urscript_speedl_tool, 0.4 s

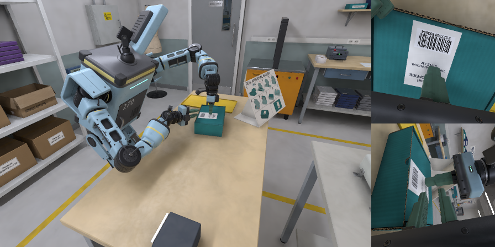R 51 523 1003, 80 14 59, 12 -99 8, 20. L 144 551 1059, -1 100 -1, 23 1 97, 0. Base. Camera 650, -1 51 86, 100 2 0

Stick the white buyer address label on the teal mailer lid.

speedl(in_tool([-0.018, 0.009, -0.008, 0.00, 0.00, 0.00]), a=5) # right
rq_move(210) # right
speedl(in_tool([0.031, -0.003, 0.024, 0.00, 0.00, 0.00]), a=5) # left
rq_move(255) # left
set_base([0.000, 0.000, 0.000])
